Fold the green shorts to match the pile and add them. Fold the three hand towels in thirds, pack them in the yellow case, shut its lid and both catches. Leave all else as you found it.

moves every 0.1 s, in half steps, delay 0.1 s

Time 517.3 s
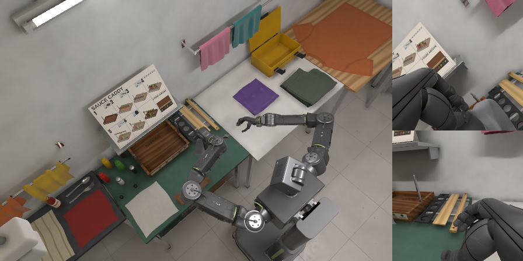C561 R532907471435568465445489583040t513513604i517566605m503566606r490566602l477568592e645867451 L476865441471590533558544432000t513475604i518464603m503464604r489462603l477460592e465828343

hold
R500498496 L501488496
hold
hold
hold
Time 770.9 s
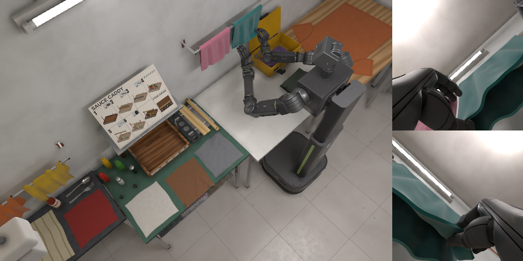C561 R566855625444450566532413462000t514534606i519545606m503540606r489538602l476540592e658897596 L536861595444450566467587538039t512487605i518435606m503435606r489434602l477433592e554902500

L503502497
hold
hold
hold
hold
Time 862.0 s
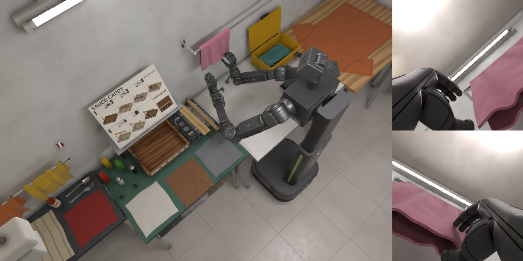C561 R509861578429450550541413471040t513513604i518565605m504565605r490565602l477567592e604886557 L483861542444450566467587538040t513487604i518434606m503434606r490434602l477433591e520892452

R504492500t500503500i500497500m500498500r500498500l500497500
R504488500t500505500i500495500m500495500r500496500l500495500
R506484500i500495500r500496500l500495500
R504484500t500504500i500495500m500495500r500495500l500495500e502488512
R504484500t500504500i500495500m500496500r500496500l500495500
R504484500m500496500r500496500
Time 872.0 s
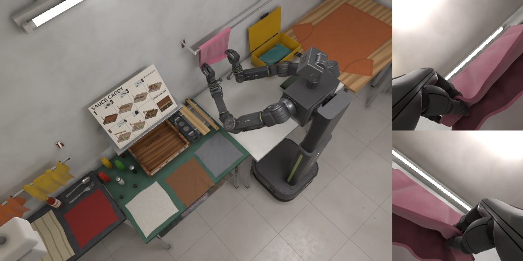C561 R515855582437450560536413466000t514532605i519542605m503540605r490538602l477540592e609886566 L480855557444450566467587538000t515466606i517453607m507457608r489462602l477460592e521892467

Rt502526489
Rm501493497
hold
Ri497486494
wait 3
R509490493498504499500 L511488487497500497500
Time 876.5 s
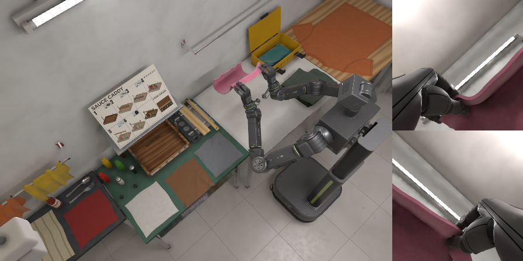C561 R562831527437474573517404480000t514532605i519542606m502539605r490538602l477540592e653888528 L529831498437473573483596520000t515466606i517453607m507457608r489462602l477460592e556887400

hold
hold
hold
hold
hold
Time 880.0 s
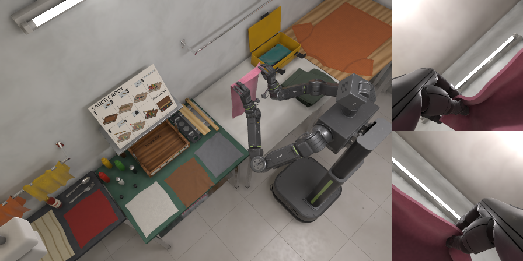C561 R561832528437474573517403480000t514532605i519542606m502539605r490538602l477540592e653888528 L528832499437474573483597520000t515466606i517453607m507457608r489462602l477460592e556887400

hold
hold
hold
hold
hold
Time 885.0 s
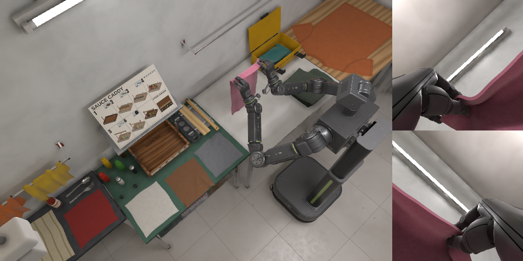C561 R560834540435486575509401489000t514532605i519542606m502539605r490538602l477540592e656888531 L527834511436486575491599510000t515466606i517453607m507457608r489462602l477460592e555889411

R503508551487500489500 L503502551489500489500
R503508551487500489500 L505504552487500489500
R505510552485500488500 L506508550485500490500
R505512552484500487500 L508512550482500486500
R505514552482500486500e513492516 L508514550482502486500e492480538
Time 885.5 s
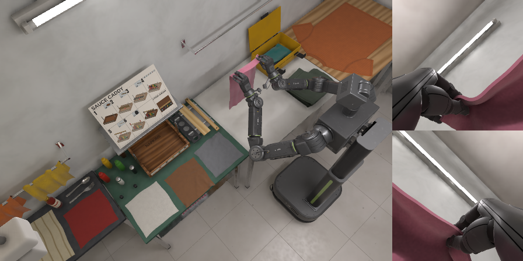C561 R560836549435497576502400497000t514532605i519542606m502539605r490538602l477540592e658888533 L527835521435496576498600503000t515466606i517453607m507457608r489462602l477460592e555889418

R507516552483500484500 L507514552481502484500
R507516552483500484500 L505516552481500484500
R507516552483500484500 L507516552481500484500
R508516550480500486500 L507516552480500486500
R508516550480500486500 L508514550482500486500
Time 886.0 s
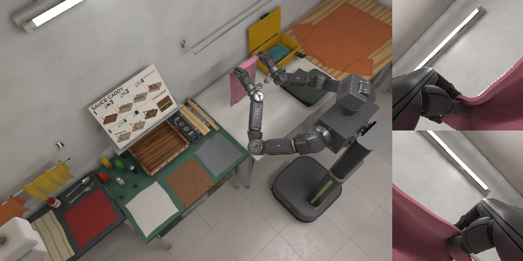C561 R561841562436515575490401511000t514532605i519542606m502539605r490538602l477540592e662886537 L528840533436515575510599488000t515465606i517453607m507457608r489462602l477460592e554884428

R506516550481500484500 L508516550480500486500
R505516552483500484500 L506516550481500484500
R505516552483500484500 L507516552481500484500
R507516552483500484500 L505516552483500484500
R507516552481500484500 L505516552483500484500
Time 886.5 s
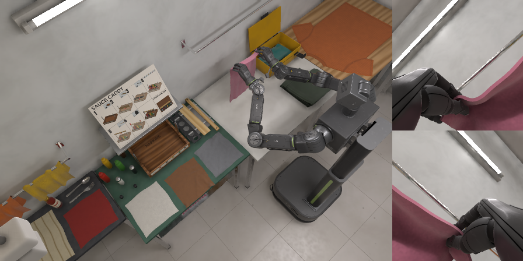C561 R561845572438532572479405524000t514533605i519542606m502539605r490538602l477540592e664883540 L528844544438533572521595475000t515465606i517453607m507457608r489462602l477460592e554880438

R507516552481500484500e505472519 L506516550483502484500
R504518549483500484500e503472519 L506518550483500484500
R505520547484502487500e502474516 L506520545482500486500
R504522545484500487500 L506520545484500487500
R504522545484500487500 L504522545484500487500
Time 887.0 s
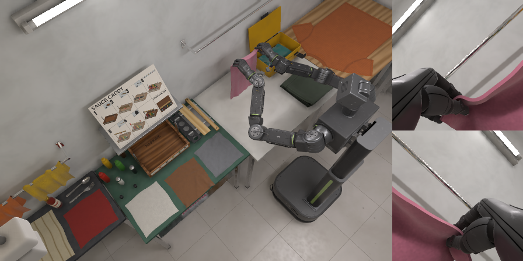C561 R562850583443547567469412536000t514533605i519542606m502539605r490538602l477540592e665878543 L529849555443548567531588464000t515465606i517453607m507457608r489462602l477460592e556875447

R502522544484500487500 L502522544484500487500e513472542
R504522545484500487500 L503522542484500485500e513470542
R504524545484500485500 L503522542484500487500
R503522540484500485500 L503522540484500487500
R504514527 L503514529
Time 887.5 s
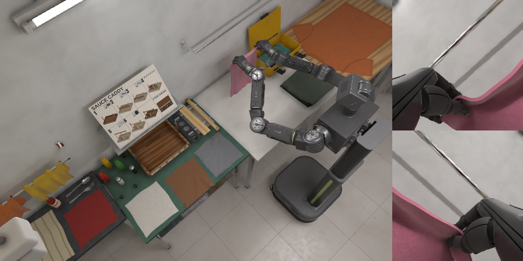C561 R562855592447559561462419545000t514533605i519542606m502539605r490538602l477540592e665875545 L529854563447559561539581455000t515465606i517453607m507457608r489462602l477460592e558871454

R503506514
L504500501499500497500
hold
hold
hold
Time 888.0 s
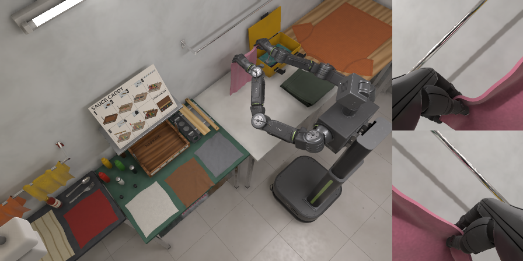C561 R562858596450564558458423549000t514533605i519542606m502539605r490538602l477540592e665873546 L529856567450564558542577451000t515465606i517453607m507457608r489462602l477460592e560869457

L501498498
hold
R500500496 L499498497
hold
hold
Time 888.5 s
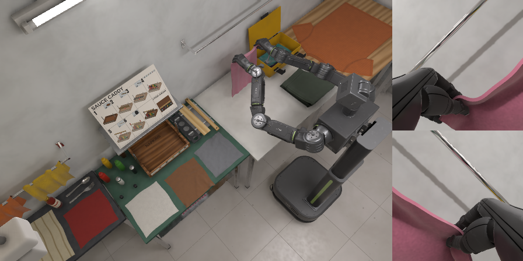C561 R562858596450564558458423549000t514533605i519542606m502539605r490538602l477540592e665873546 L529856567450564558542577451000t515465606i517453607m507457608r489462602l477460592e560869457

R501498498
hold
L501498496
hold
hold
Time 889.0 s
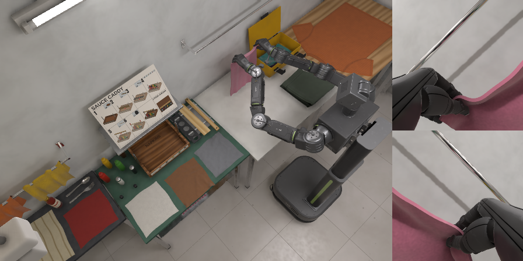C561 R562858596450564558458423549000t514533605i519542606m502539605r490538602l477540592e664873546 L529856567450564558542577451000t515465606i517453607m507457608r489462602l477460592e560869457

hold
hold
hold
hold
hold
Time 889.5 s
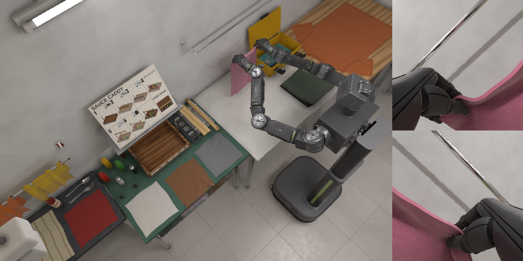C561 R562858596450564558458423549000t514533605i519542606m502539605r490538602l477540592e664873546 L529856567450564558542577451000t515465606i517453607m507457608r489462602l477460592e560869457

hold
hold
hold
hold
hold
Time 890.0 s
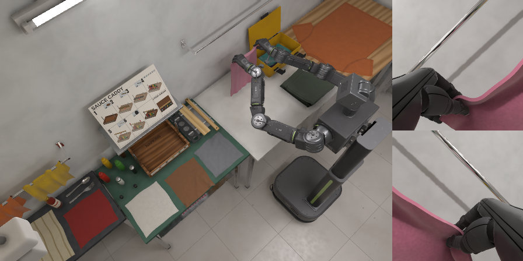C561 R562858596450564558458423549000t514533605i519542606m502539605r490538602l477540592e664873546 L529856567450564558542577451000t515465606i517453607m507457608r489462602l477460592e560869457

hold
Le496486500
L503496499e485464494
Le478444491
Le476430490
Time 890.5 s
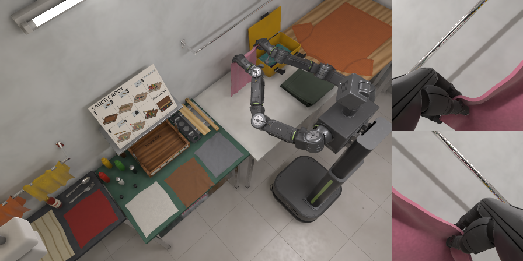C561 R562858596450564558458423549000t514533605i519542606m502539605r490538602l477540592e664873546 L529856567450564558542577451000t515465606i517453607m507457608r489462602l477460592e558864456

L501498496e478424489
Le484424492
Re496498499 Le489422496
Re498498499 Le496422499
L500498496e500436504
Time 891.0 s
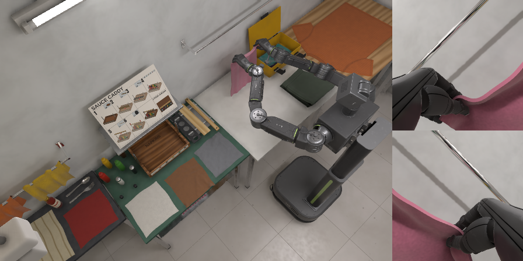C561 R562858596450564558458423549000t514533605i519542606m502539605r490538602l477540592e664873545 L529856567450564559542577452000t515465606i517453607m507457608r489462602l477460592e554849454

hold
hold
hold
hold
hold
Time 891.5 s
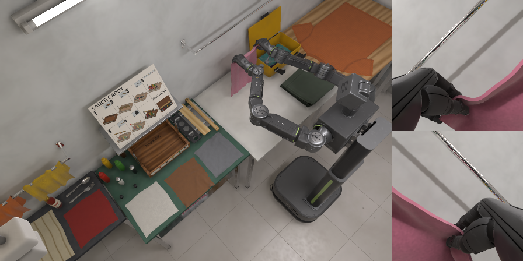C561 R562858596450564558458423549000t514533605i519542606m502539605r490538602l477540592e664873546 L529856567450564558542577451000t515465606i517453607m507457608r489462602l477460592e554844454

hold
hold
hold
Re502488505
R501498496e510466517
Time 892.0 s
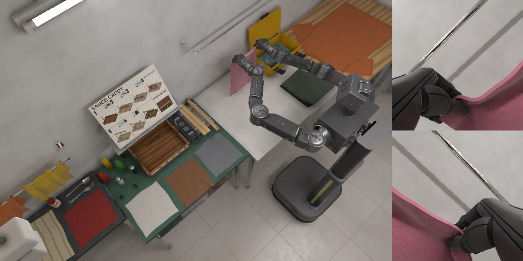C561 R562858595450564558458423549000t514533605i519542606m502539605r490538602l477540592e664872546 L529856567450564558542577451000t515465606i517453607m507457608r489462602l477460592e554844454

Re517442528
Re522428530
Re519424527
Re513418522
Re509414516
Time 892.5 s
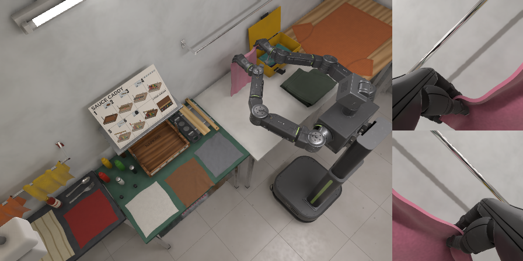C561 R561858595450564559459423548000t514533605i519542606m502539605r490538602l477540592e669859552 L529856567450564558542577451000t515465606i517453607m507457608r489462602l477460592e554844454

Re504414510
Re500418504 Le503502503
R504498500e498436499
Re494464498
hold
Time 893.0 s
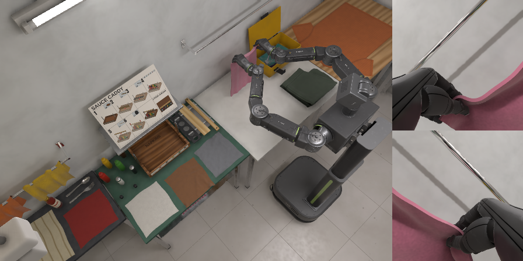C561 R562858596450564559459423548000t514533605i520542606m502539605r490538602l477540592e670844553 L529856567450564558542577451000t515465606i517453607m507457608r489462602l477460592e554844454

hold
hold
hold
hold
hold
hold
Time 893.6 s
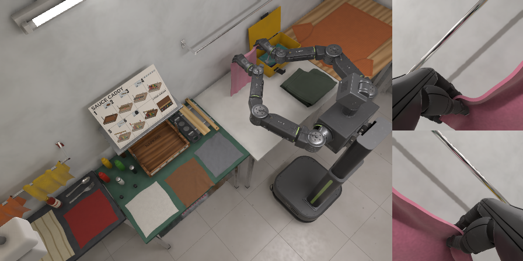C561 R562858596450564558458423549000t514533605i520542606m502539605r490538602l477540592e670844553 L529856567450564558542577451000t515465606i517453607m507457608r489462602l477460592e554844454

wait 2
R503500497 L503500497
R508506490498500499500 L507506492498500499500
R515516484496500499500 L513516484496500499500
R517522479495500496500 L517522479495500496500
R520526478495500496500 L520526478495500496500
R520526478495500496500 L520526478495500496500
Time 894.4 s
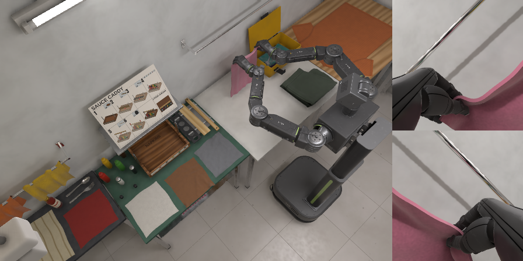C561 R564861593451566557457425550000t514533605i520542606m502539605r490538602l477540592e672845554 L531859565451566557543575450000t515465606i517453607m507457608r489462602l477460592e553845452

R520526478495500496500 L520528478495500496500
R520526478495500496500 L520526478495500496500
R520528478495500496500 L520528476495500496500
R524534471494500493500 L523532470494500493500e491504486
R529540466490500492500 L529540466490500492500
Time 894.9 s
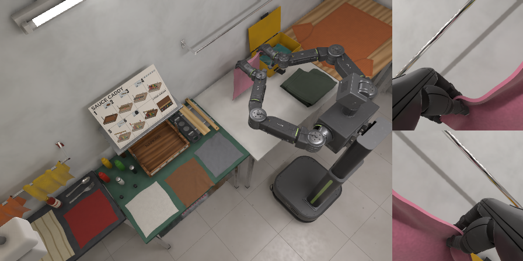C561 R567867589453569555455428552000t514533605i520542606m502538605r490538602l477540592e675847555 L534865561453569555545572448000t515465606i517453607m507457608r489462602l477460592e551847449

R532544463488500491500e517504507 L532544463488500491500
R533546461488500491500 L533548461488500491500
R533546461489500489500 L533548461488500491500
R533548461489500489500 L533548461488500491500e492508482
R533548459489500489500 L533546459489500489500
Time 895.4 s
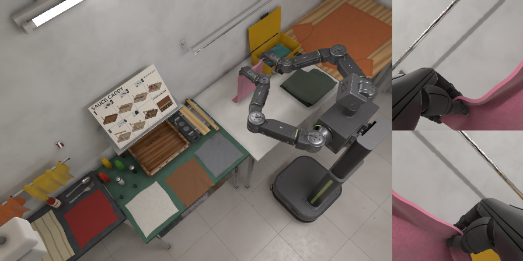C561 R574876581458576550451435557000t514533605i520542606m502538605r490538602l477540592e680849556 L541875553457576550549565443000t515465606i517453607m507456608r489462602l477460592e549849444

R533548459488500491500 L533548459489500489500
R533548459488500491500 L533548459487500489500
R533548461487500490500 L533548461487500490500
R533548461487500489500 L533548461487500490500
R534548462487500489500 L533548461488500491500
